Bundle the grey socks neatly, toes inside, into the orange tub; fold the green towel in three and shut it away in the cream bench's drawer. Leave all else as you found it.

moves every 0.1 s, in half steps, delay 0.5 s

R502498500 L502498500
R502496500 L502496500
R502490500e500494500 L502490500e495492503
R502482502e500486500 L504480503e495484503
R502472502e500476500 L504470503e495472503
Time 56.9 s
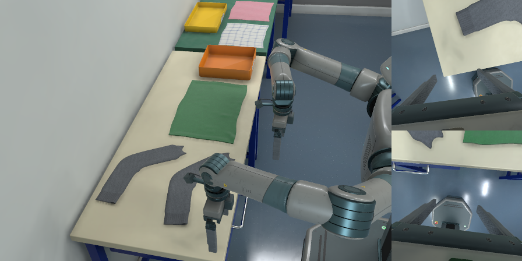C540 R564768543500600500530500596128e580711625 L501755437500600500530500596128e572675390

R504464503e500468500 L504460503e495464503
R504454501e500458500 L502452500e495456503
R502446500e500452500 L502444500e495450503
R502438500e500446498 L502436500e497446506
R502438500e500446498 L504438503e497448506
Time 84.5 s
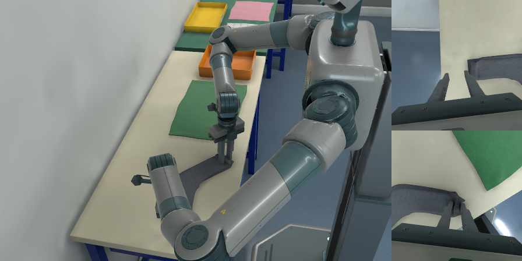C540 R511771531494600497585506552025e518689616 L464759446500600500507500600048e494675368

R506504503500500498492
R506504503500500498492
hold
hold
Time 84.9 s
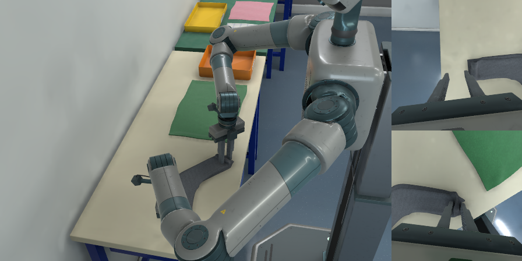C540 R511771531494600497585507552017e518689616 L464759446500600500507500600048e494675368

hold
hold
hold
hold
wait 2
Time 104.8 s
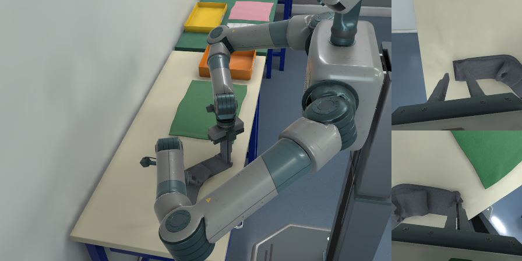C540 R512771530499600500586501550004e516687614 L469759463500600500511500599048e485678381

R430458441507474491500
R424476438507472491500
R422498436507470491500
R424516438507470493500
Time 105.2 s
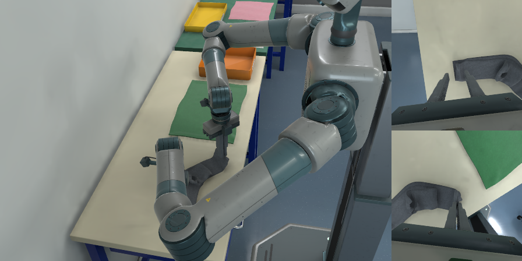C540 R507760527501600501583499555004e511681611 L469759463500600500511500599048e485678381

R437532448507476495500
R449544460504482499500
R464550472502490500500
R474550482
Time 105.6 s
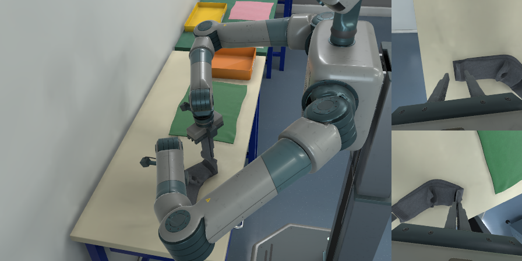C540 R494754516506600506573491567004e502673598 L469759463500600500511500599048e485678381

R487534490
hold
hold
R502500500
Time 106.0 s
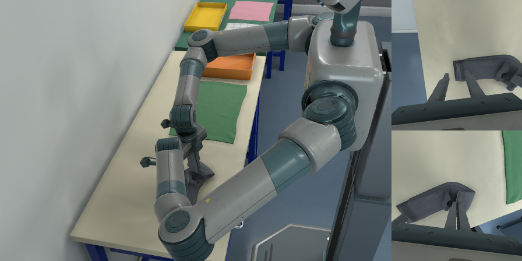C540 R483759507509599511563486577004e497674582 L469759463500600500511500599048e485678381

hold
R502500502500500502530
R502498502495500505500
R502496502489500508500
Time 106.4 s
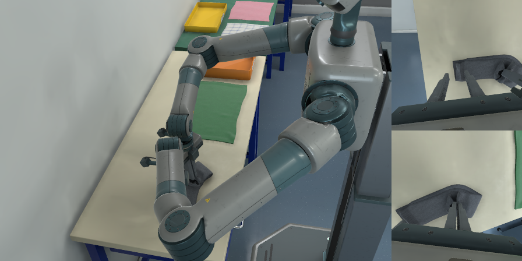C540 R480765505509599511562486577004e497678577 L469759463500600500511500599048e485678381

R502494500484500512500
R504490501484500512500
R507470505489500508500
R510446516493502505500
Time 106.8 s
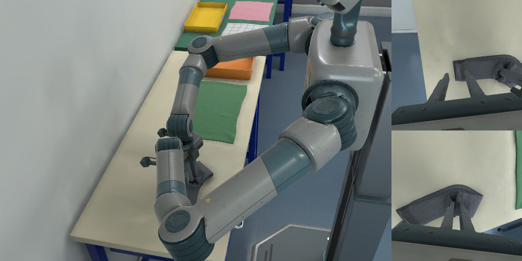C540 R480765505508599511562487577030e497678577 L469759463500600500511500599048e485678381

R516434541495508503500
R524436570498516502500
R531452606500526500500
R534468630500534498500
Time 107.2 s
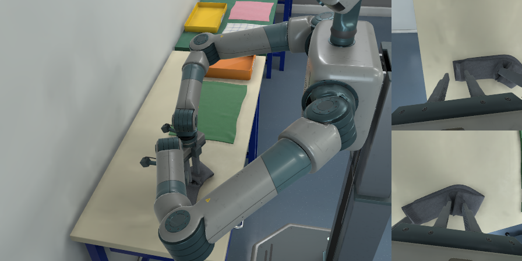C540 R480764505502600502563497578034e499679583 L469759463500600500511500599048e485678381

R536480645500538498500e566480629
R537484647500540498500e576480628
R536484645500540498500
R534484642500542498500
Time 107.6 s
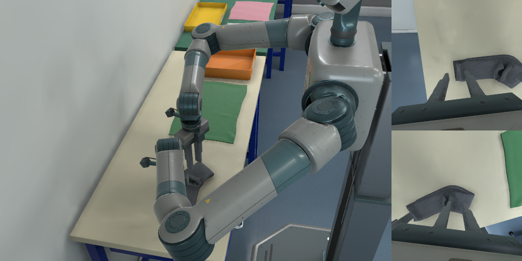C540 R483754513499600500567501574034e501673593 L469759463500600500511500599048e485678381

R527486633502548500500
R521488622502556500500
R513492607502564500500
R508494598500570498500e570490559
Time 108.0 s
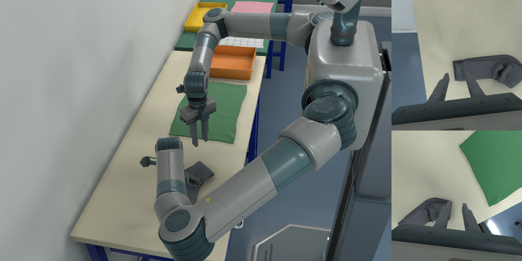C540 R489750538500600499583501557034e512669616 L469759464500600500511500599048e485678381

R505496592500574498500
R501496589500576500500
R501496589500576500500
R503496589500576500500 L504498503
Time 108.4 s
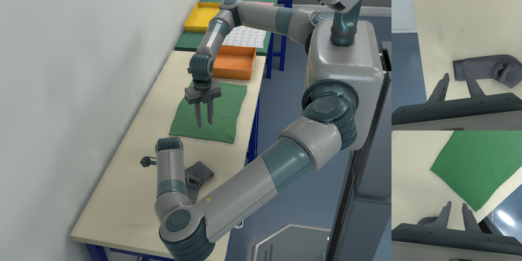C540 R493748561499600500596501529034e528667635 L469759464500600500511500599048e485678381

R503494591502574500500 L506498511
R502496585502570500500 L509498520
R502496559502548500500 L508500517
R502498529500524500500
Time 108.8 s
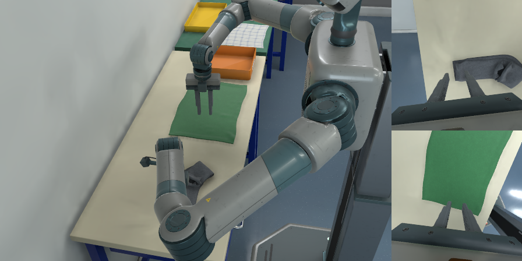C540 R494747578500600499599500483034e541666645 L469759464500600500511500599048e485678381

hold
hold
L502498498
hold
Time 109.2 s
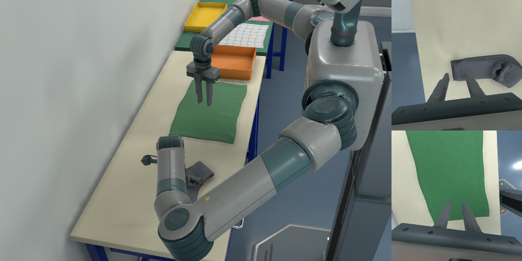C540 R494747593500600500582500442034e553665652 L470759466500600500511500599048e484679382

hold
R500498498 L502498498
R501498496 L502498498
hold
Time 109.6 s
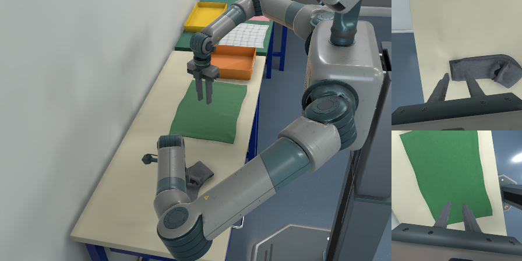C540 R494747595500600500578500437034e555665653 L470759466500600500511500599048e484679384

hold
hold
hold
L502532500506506501497
L502562500512508500500
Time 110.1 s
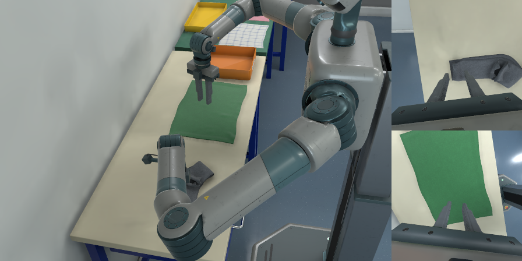C540 R494747595500600500578500438034e555665653 L470759466500600500511500599048e484679383

L502572498512508500500
L502558498
L500534498
hold
hold
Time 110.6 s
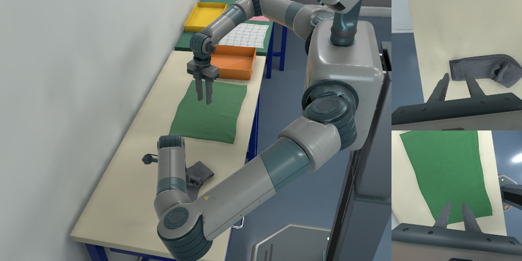C540 R494747595500600500578500438034e555665653 L470760467500600501512499599047e484680383

hold
hold
hold
L502506498502500498460
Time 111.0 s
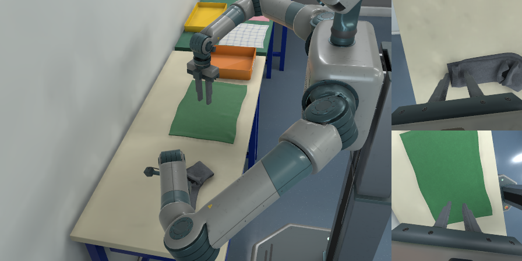C540 R494746595500600500578500438034e555665653 L470771466501600506515494599045e487685381

L502506498502500500460
L502506498502500500460
L502506498500500500493
hold
hold
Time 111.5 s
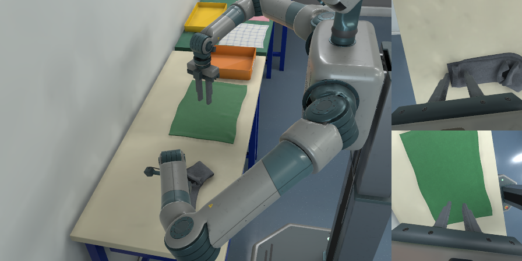C540 R494747595500600500578500438034e555665653 L470771466500600505515495599045e487685381

L504504499
hold
hold
hold
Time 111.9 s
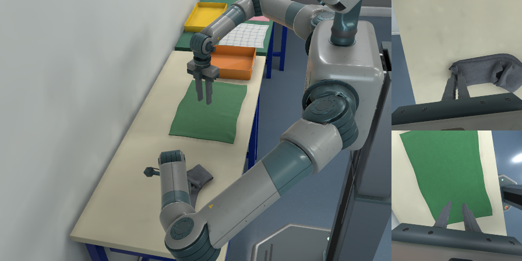C540 R494747595500600500578500438034e555665653 L470771467500600506515494599008e487685381

L507478507496504499500e486486516
L510452518492506501500e474476529
L512432532490508503500e464470541
L516428541490510503500e460472555
L522432556485516504500e451474576
L528438569483522504500e443474601
L535448582481526505500
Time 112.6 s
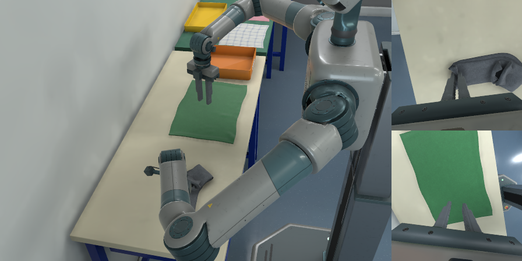C540 R494746595500600500578500438034e555665653 L470769467501600505516495599007e487685381

L537458590481530505500
L539476595481532507500
L541494595481536507500
L541514593482536510500
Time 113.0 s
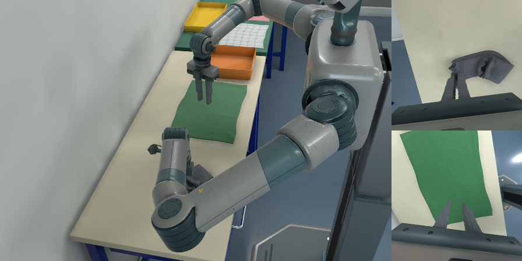C540 R494746595500600500578500438034e555665653 L473757475499600498523502597007e480680390

L537528590482536510500
L532540573489526506500
L522544556493516505500
L517550537
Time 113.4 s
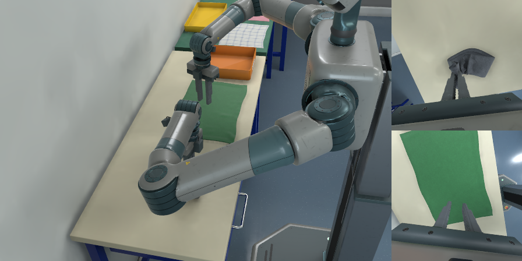C540 R494747595500600500578500438034e555665653 L479751491494599487540515590007e470677413

L514548526e509528536
L510534516
L505516507
hold
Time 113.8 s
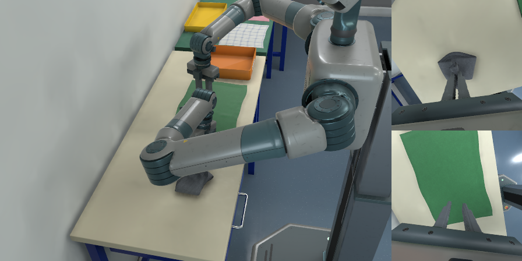C540 R494747595500600500578500438034e555665653 L485756507486597479556525579007e468680439

hold
hold
hold
hold
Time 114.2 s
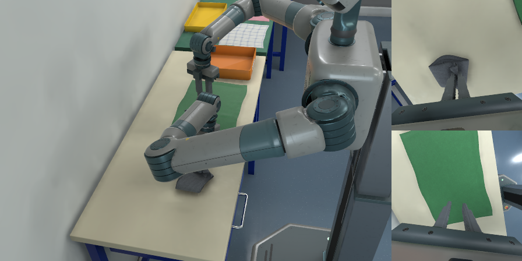C540 R494747595500600500578500438034e555665653 L487764511484596479557526578007e469685447

L501498496
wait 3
R502498498500500500540 L509498507500500500515
R502498498500500500540 L517498519
R502498498500500500540 L523500526
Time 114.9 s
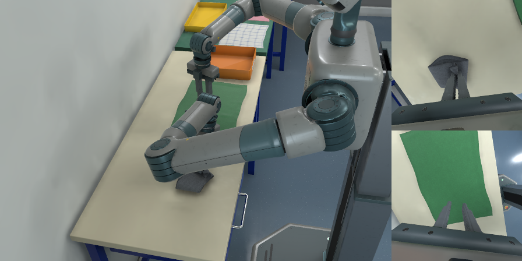C540 R494747595500600500578500438034e555665653 L487764511484597479557526578007e469685447

R502498498500500500540 L524500528
R503498496500500500540 L524498528
R499498490502500500515 L524496528502500500500
R497498453e464502483 L522486527505500497500
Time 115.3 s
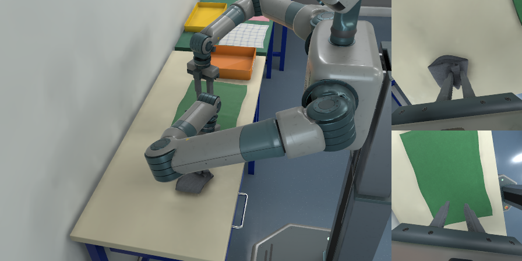C540 R494747595500600500578500438061e555665653 L488764512485597479557526578022e469685447

R493496412e432506464 L519472523511500494500
R490496377500498500500e410510449 L510448512520500487500
R488496361e398514435 L499432492525498481500
R488498357500498500500e396518424 L471432449522492485500
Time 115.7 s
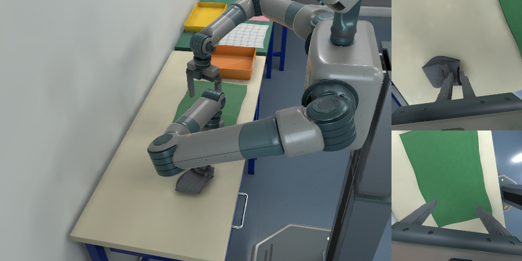C540 R494747595500600499578500438128e555665653 L492764517485597479557526578022e471687453

R488498357500498500500e397518416 L445446407514484490500
R490498357e400518409 L427460378509480495500
R490498357500498500500e403514403 L420468367505478497500
R490498359 L419474363504478499500
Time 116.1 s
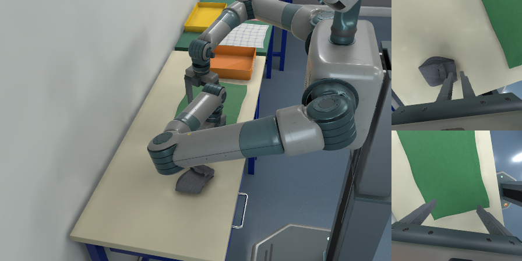C540 R492747580500600500579500438128e545666648 L495758521490598486558517580022e470686453

R488498359498496500500 L419476363504478499500
R488500361 L417474363502478498500
R487506367 L417474365502478498500e548466365
R485514381500498502500 L416474367502478498500e550464380
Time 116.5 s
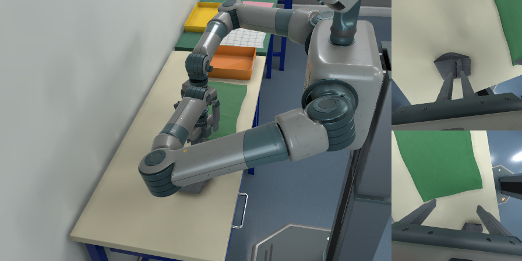C540 R490747555500600500579500439128e527669633 L484749505496600495551506586022e468680430

R485520395 L416474367504478499500e555466389
R484526405 L418474367504480499500e557472399
R484526415 L423474374502480498500e553476417
R490518444 L448482414502486500500
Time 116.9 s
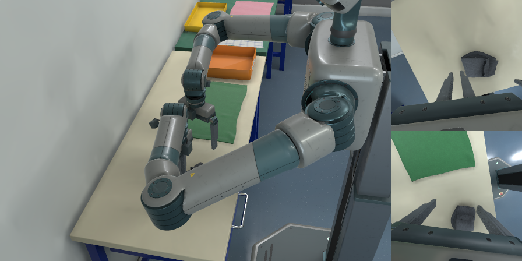C540 R487747530501600500580499440128e511672614 L469745481498600497539503592022e474675402

R496508473 L476490458
hold
hold
hold
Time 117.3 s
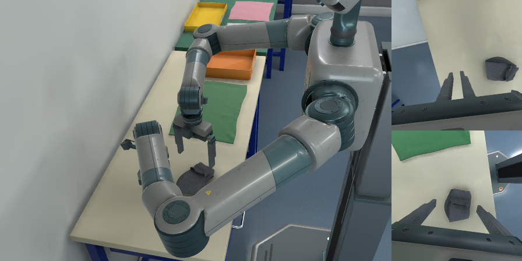C540 R484751511500600501581500441128e502675595 L454741457500600500527500596022e483669380

L502498500
hold
hold
L501498504
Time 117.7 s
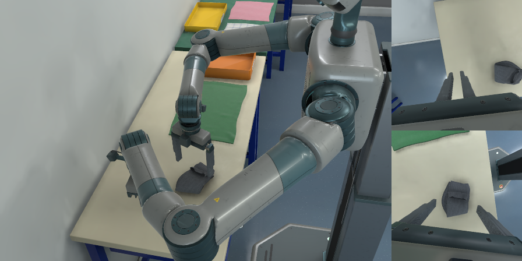C540 R483753506500600500581500441128e500677588 L449739449500600501522499597022e488667373

hold
hold
hold
hold
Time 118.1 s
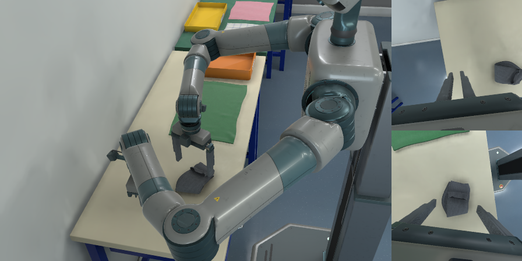C540 R483753505500600500581500441128e500677588 L449739449500600501522499597022e488667373

R501508496500500500460
R497518492500500500460
R496526487500500500460
R494528487500500500460
R496528487500500500460
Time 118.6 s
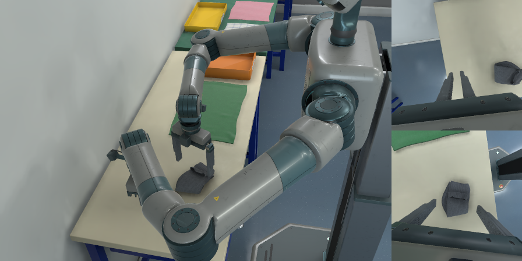C540 R483753506500600500581500441128e500677588 L449739449500600500522500597022e488667374

R497530492500500502467
R502530498
R509532509
R517522523
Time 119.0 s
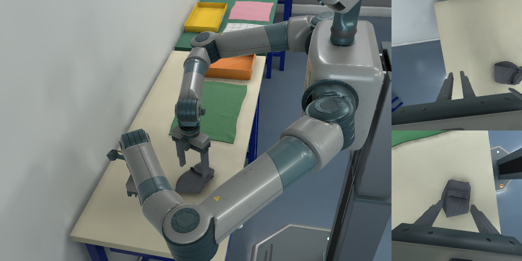C540 R482756504500600500581500441074e500679587 L449739449500600500522500597022e488667374

R524512532
R527504536
R529502537
R529500537
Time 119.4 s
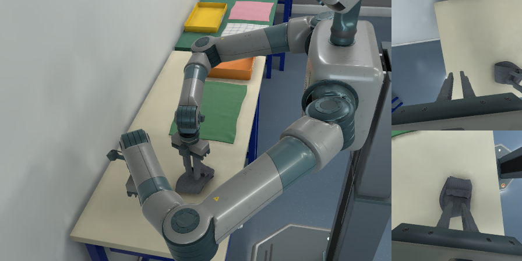C540 R481762502500600500581500441027e500682584 L449739449500600501522500597022e488667374

R529500537
R529502537
R529500537
R527492536
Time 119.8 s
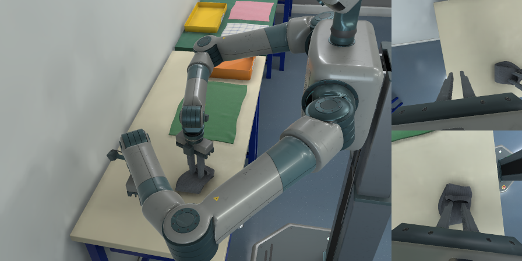C540 R485764508499600500581501441027e502684589 L449739449500600501523499597022e488667374

R526480532
R519456523
R512436514
R505446507
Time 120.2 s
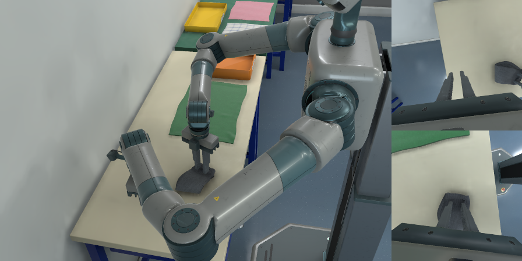C540 R489765514499600500581501441027e505685596 L449739449500600501522499597022e488667374

R502470502
hold
hold
hold
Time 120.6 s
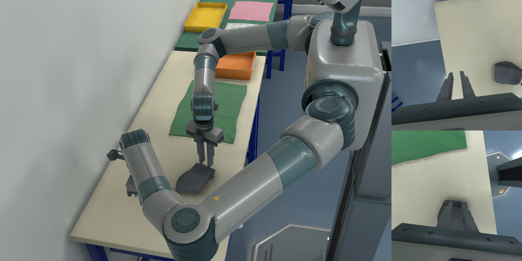C540 R493760519499600500581501441027e507683602 L449739449500600500522500597022e488667374

hold
hold
R504498503
hold
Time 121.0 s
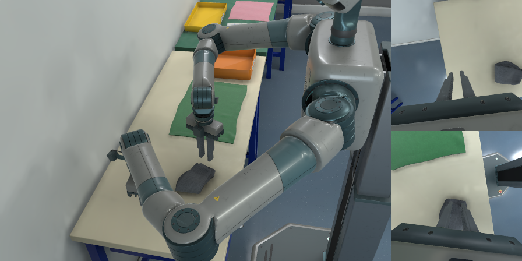C540 R493755519500600500581500441027e506679603 L449739449500600501522499597022e488667373

hold
R502498502
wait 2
R492498489500500500540
R481498475500500500540
R475498466500500500540e481494463
R473498462500500500540
R473498464500500500540
R473498464498500500525
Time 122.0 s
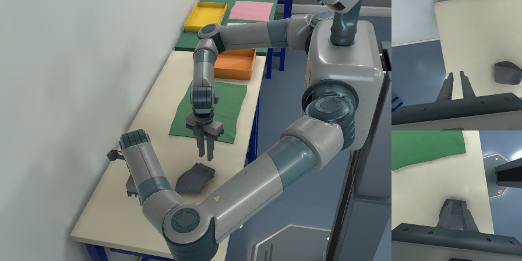C540 R493755519500600500581500441027e506679603 L449739449500600501522500597022e488667374

R473498464 L504496503
R475498466
R483498475
R494498489500500502500
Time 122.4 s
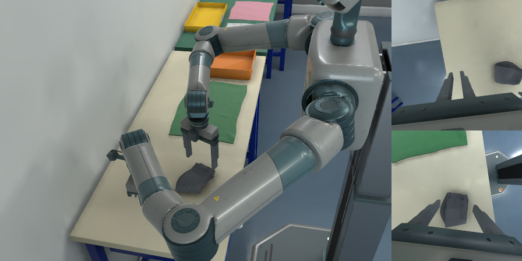C540 R488755513500600501581500441114e503678597 L449740449500600500522500597022e488667374

R500498498
hold
hold
R502526502
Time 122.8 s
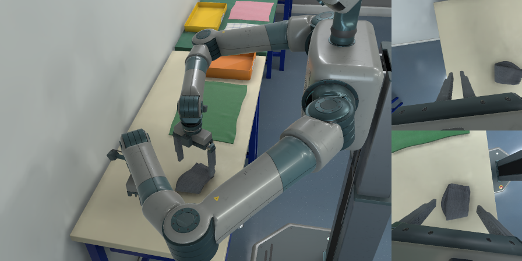C540 R483755507501600500581499441128e501678590 L449739449500600500522500597022e488667374

R503552505
R505572505
R503570505
R503560505
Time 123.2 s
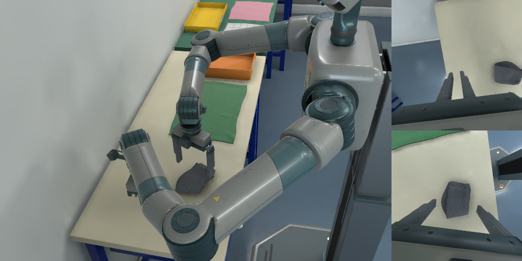C540 R483755506500600500581500441128e500678589 L449739449500600500522500597022e488667374

R504542503
R504522503
hold
R502502500
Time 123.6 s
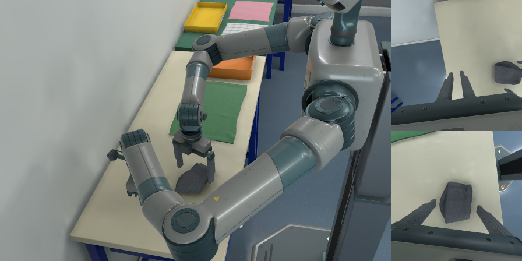C540 R483764506500600500581500441128e501683588 L449739449500600501522499597022e488667374

hold
hold
R502498502500500500460
R502498502500500500460
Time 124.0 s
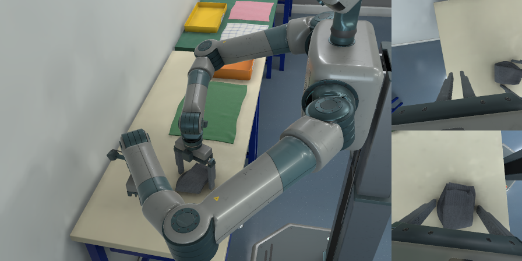C540 R483771507500600500581500441128e503688588 L449739449500600501522500597022e488667374

R502498500500500500460
R502498500500500500490
R502498500500500500490
R502498502500500500490
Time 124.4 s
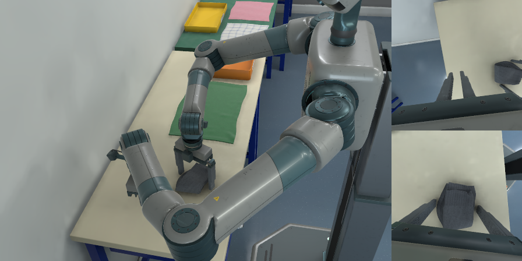C540 R483772507500600500581500441128e503688588 L449739449500600500522500597022e488667374

R502498502500500500490
R504498501500500500490
R504498501500500500490
R504498501500500500490
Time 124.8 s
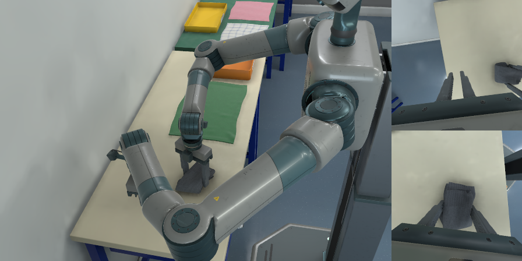C540 R483772507500600500581500441078e503688588 L449739449500600500522500597022e488667374

R502498500500500500490
R502498500500500502490
R502498502500500502490
R502500502500500500490
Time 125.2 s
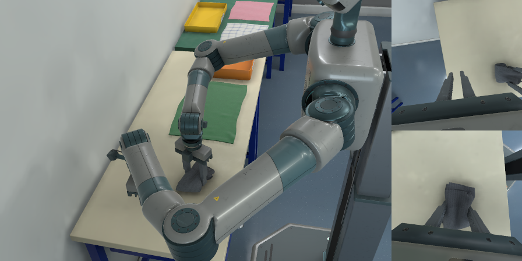C540 R483772507500600500581500441057e503688588 L449739449500600500522500597022e488667374

R502500502500500500490
R502500500500500500490
R504498501500500500490
R504498501500500500490
